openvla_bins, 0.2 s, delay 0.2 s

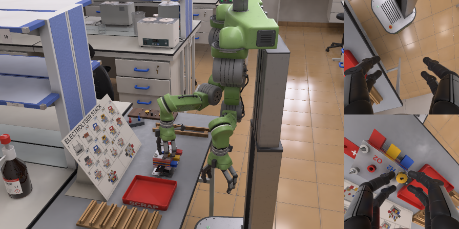R -28 181 1680, -3 89 45, 40 42 -81, 26, tips 18 -21 147, 18 21 147, -18 21 146, -18 -21 147. L 188 274 1468, 4 88 48, 79 27 -56, 93, tips 18 54 147, 18 -54 147, -18 -55 146, -18 55 147. Base. Camera 1076, -4 -88 -48

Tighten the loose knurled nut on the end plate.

131 129 127 125 49 85 54 128 128 128 128 128 128 128 128 128 128 128 128 128 128 128 128 128 128 188 128 128 128 128 128 128 128 128 128 128 128 128 128 128 128
